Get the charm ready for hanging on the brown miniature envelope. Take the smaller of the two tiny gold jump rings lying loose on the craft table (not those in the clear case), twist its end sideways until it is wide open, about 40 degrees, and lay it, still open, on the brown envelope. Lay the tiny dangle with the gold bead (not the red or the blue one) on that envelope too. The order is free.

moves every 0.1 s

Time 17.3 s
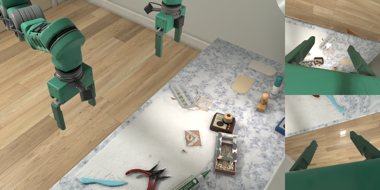C544 R453671405500600500438500422104e407644479 L521676491500600500562500578104e480649568

hold
B504497500
B514490500
B527482500
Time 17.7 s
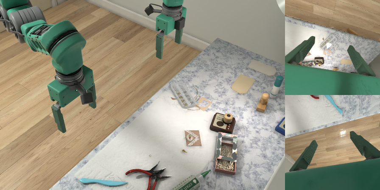C544 R454672401500600500438500422104e408644477 L522676487500600500562500578104e481649565

B537475500
B543470500
B545469500
B541472500
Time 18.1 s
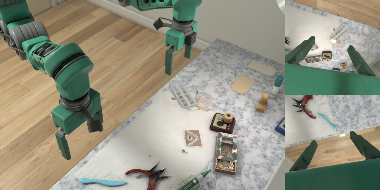C544 R461671378500600500438500422104e414644456 L529676464500600500562500578104e487649544

B532478500
B520487500
hold
hold
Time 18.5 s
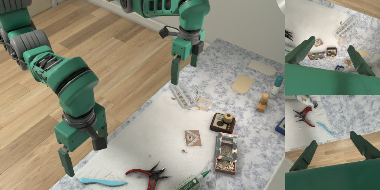C544 R464671369500600500438500422104e418644444 L532676455500600500562500578104e491649533

hold
hold
hold
hold
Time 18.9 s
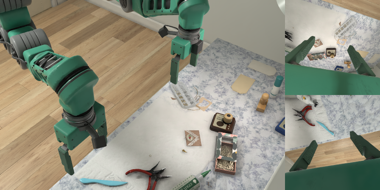C544 R463671370500600500438500422104e417644445 L532676456500600500562500578104e490649533

hold
R519511511500500500460 L507504506502508492460
R538522522500500500460 L515507510505517483460
R545528528500500500460 L518508513506520480460
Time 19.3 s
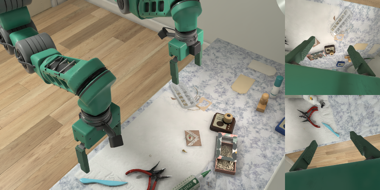C544 R474678376500600500438500422104e420648446 L536678459516599503573486567104e488651535

R544526527e514514508 L517507512506520480500
R543525525500500500460e513508508 L517507510506520480500e492511508
R544525526500500499460 L517507509506520480460
R544525526500500499460 L517505510504519479460
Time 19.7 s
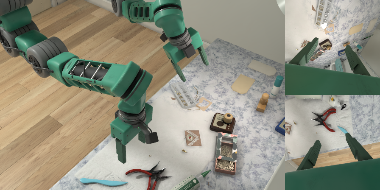C544 R491687386500600500438500422077e427654449 L543681463543590502581461543084e482659542

R544526526500500499460 L516506510505519480460
R545526526500500499460e520510504 L516506509506520480460e493511515
R544525525500500499460 L515505507506520480460
R544525525500500499467 L514505508505520479460
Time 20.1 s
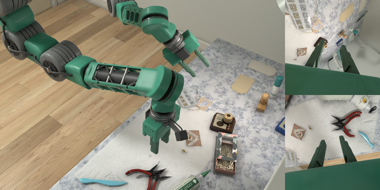C544 R513700399500600500438500422036e436659450 L551683467570571490572431512043e476667555

R543526526 L514505509505519479460
R542527524 L514503507505519480500
R539528521 L514503506505520480500
R526530514 L513504506505520480500
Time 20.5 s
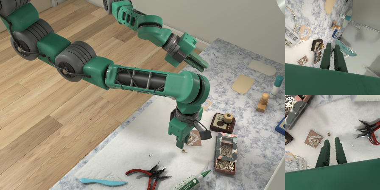C544 R531713409499600500438500422017e447660452 L557685470583549472547413487007e470674571

R510527506 L511505506505520480500
R501517500 L510505506505520480500
R500505499 L509504506505520480500
L510504505505520479500
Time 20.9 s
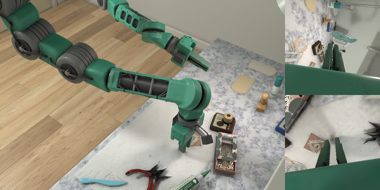C544 R532719410500600500438500422017e448662452 L561687472582527449513405471005e463676585

L509504505505519481500
L505503503503511488500
L501500501
L500499499500501499500
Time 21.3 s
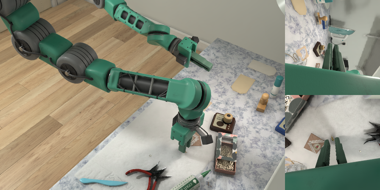C544 R532719410500600500438500422017e447663452 L562688474578517439495406467005e457676588

R500500499
hold
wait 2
R500501500
R500503500
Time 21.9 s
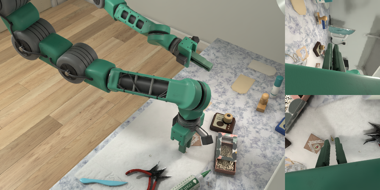C544 R532719409500600500438500422017e447663452 L563688474577517439495406467005e457675588

R500505499
R500506499
R500505499
R500504500
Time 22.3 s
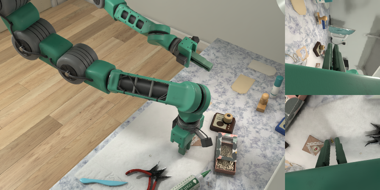C544 R532721409500600500438500422017e448663452 L563688474577517439495406467005e457675588

R500504500
R500504500
R500503500
R500503500
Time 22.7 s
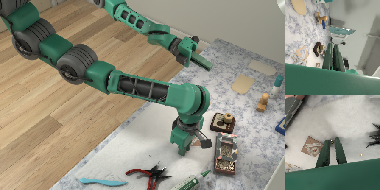C544 R532723409500600500438500422017e447664452 L563688474577517439495406467005e457675588

R500503500
R500500500
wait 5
R500501500
hold
R500502501
hold
hold
R500502500500500500484
hold
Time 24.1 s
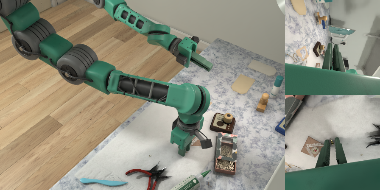C544 R532723409500600500437500422016e447664452 L563688474577517439495406467005e457675588

hold
hold
hold
hold
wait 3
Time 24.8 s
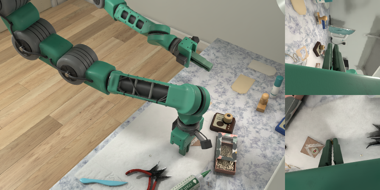C544 R532723409500600500437500422008e447664452 L563688474577517439495406467005e457675588

R500500501
hold
hold
hold
hold
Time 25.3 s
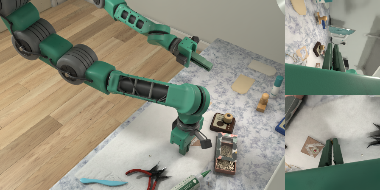C544 R532723409500600500438500422008e447664452 L563688474577517439495406467005e457675588

R501489501
R504479503
R517480513
R528491523
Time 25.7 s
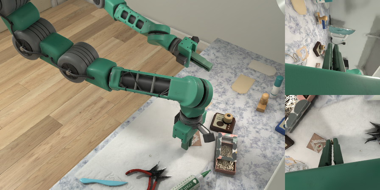C544 R535717412500600500437500422008e450661453 L562688473577518439495406467005e457675588

R527502522
R518511515
R507510507
hold
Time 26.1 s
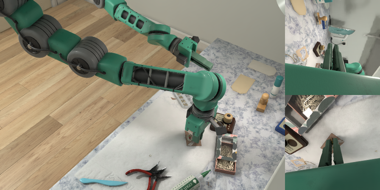C544 R543719419500600500438500422008e456658454 L563688474577517439495406467005e457675588

R500500500
hold
hold
R500502500
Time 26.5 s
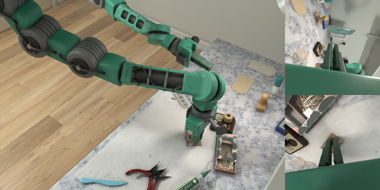C544 R543719419500600500438500422008e455659454 L563688474577517439495406467005e457675588

R500505500
R500506500
R500505500
R500504500
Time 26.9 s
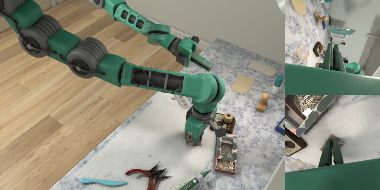C544 R543722419500600500437500422008e455659454 L563688474577517439495406467005e457675588

R500503500
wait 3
R500500500500500500514
R500499500500500500505
hold
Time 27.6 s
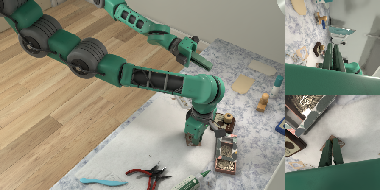C544 R543722419500600500437500422008e455659454 L563688474577517439495406467005e457675588

hold
hold
hold
hold
hold
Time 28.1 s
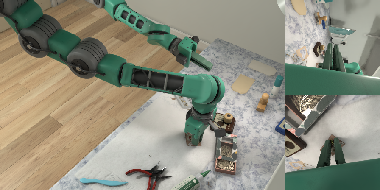C544 R543722419500600500437500422013e455659454 L563688474577517439495406467005e457675588

R496491493494496500500
R492482486488492500500
R487485479482489499500
R483493472477486499500
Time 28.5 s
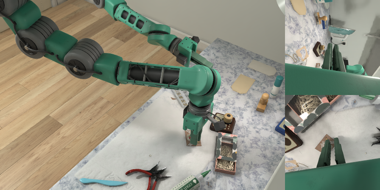C544 R540717413502599484446488417013e451663457 L563688473577517439495406467005e457675588

R481496470475485499500
R483495470475484499500
R484494471474484499500
R484493471474485499500
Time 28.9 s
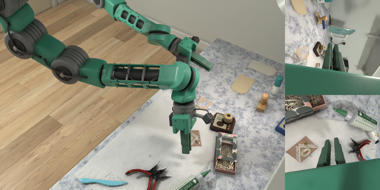C544 R532714400512586450466456417013e437674464 L563688474577517439495406467005e457675588

R484493472475485499500
R485493472474484498500
R485494472474484498500
R486497476476486499500
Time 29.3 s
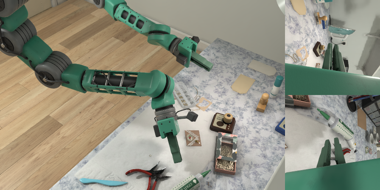C544 R525711388528562426483428433013e420684469 L563688474577518439495406467005e457675588

R492508485484491499500
R498518495494496499500
R500514499498499499500
hold
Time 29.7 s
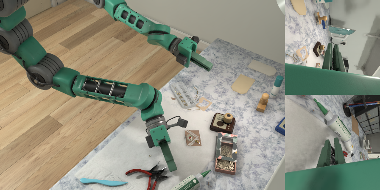C544 R523715384535550421488419443013e414687471 L563688474577517439495406467005e457675588

hold
hold
R499496504503493506500
R496493509506486512500
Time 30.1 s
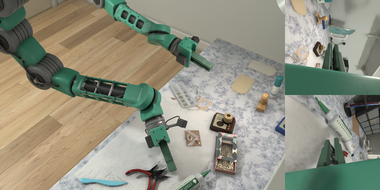C544 R523716384535551421489419443013e413687471 L563688474577517439495406467005e457675588

R493497512508483515500
R492503514510480517500e495490499 Le500501500
R491504515510478518500
R491504514510478518500
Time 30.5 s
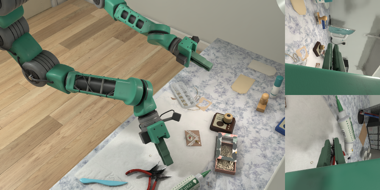C544 R519715391541571443530430435013e411683471 L563687474577517439495406467005e457675588

R490506515510479518500
R489504515510479518500
R488503515510478518500
R487503514510478518500
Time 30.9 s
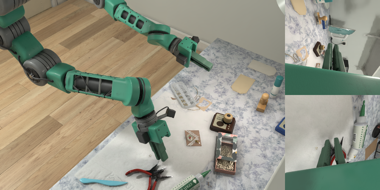C544 R515717398534588467566453442013e414679467 L563688474577517439495406467005e457676588

R487503515510479519500
R486502514510479519500
R486502514510478519500
R485503513510479518500
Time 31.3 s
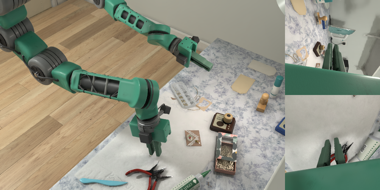C544 R509718404515598490591482464013e422673462 L563688474577517439495406467005e457676588

R488508510508484515500
R492512507505489510500
R496509504502494505500
R498503502501498502500
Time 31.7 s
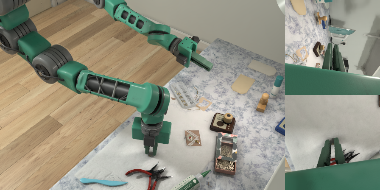C544 R505721407501600500598499479013e426669459 L563688474577517439495406467005e457676588

hold
hold
R500502499
R500504500
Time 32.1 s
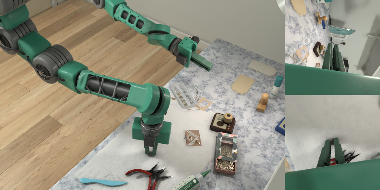C544 R505722407500600500598500480013e426669459 L563688474577517439495406467005e457676588

R500504500
R501504500
hold
hold
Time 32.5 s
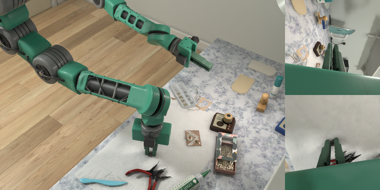C544 R505723407500600500598500480013e426669459 L562688474577518439495406467005e457676588

hold
R500503501500500500488
hold
hold
hold
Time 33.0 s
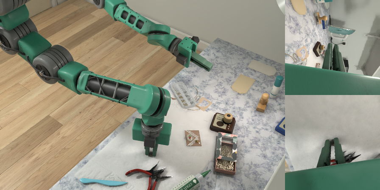C544 R505723407500600500598500480011e426669459 L563688473577517439495406467005e457676588

hold
hold
R499501500
hold
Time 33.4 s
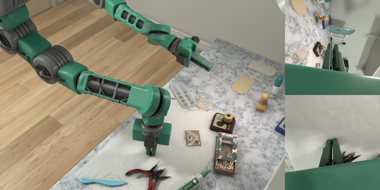C544 R505723407500600500598500480006e426669459 L563688474577517439495406467005e457676588

hold
hold
R499488500501504501500
R499477501502509501500
R501478500503517502500
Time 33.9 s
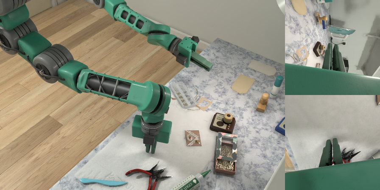C544 R505718408500600501596501474006e427668458 L563688474577518439495406467005e457676588

R500488501505524503500
R500492501506527504500
R499492501507528504500
R500492501507529504500
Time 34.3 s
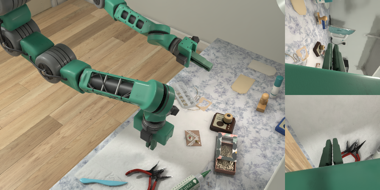C544 R505714408497599511579509439006e430665455 L563688474577517439495406467005e457676588

R500493501506528503500
R501493501506527503500
R501493501506527504500
R501492500506528504500
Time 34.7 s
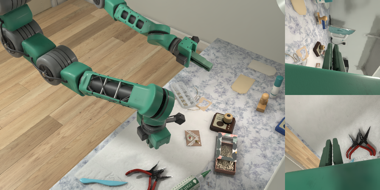C544 R505711409498598521546520413006e432664451 L563688474577518439495406467005e457676588

R501492501506528503500 L497500497500501500500
R501492501507528503500e498497496 L481502481501504499500e506511501
R501493501507528503500e499494497 L463504463502508498500e512518501
R502492499506528504500 L456504455502509498500
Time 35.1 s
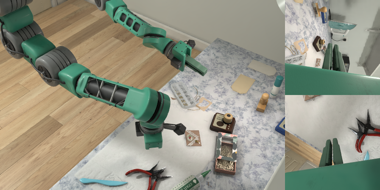C544 R506707409505595530504530405006e431664449 L554689465574517435491407466005e460680589

R502492499506528504500 L455503455502510498500
R503492500506528503500 L455504455502510498500
R502493500506528503500 L454506455502510498500
R502493500506527503500 L454505455501510498500
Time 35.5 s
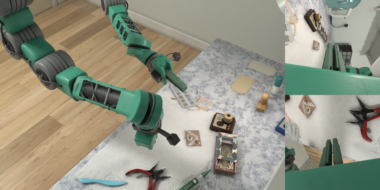C544 R507704409513593534467537413006e430667448 L537690448566517426484408465005e467683584

R502493499507528503500 L454504455502511498500
R502492499506528504500 L454505455502511498500
R503492498506528504500 L455505455502510498500
R503493498506528503500 L456505455502510498500
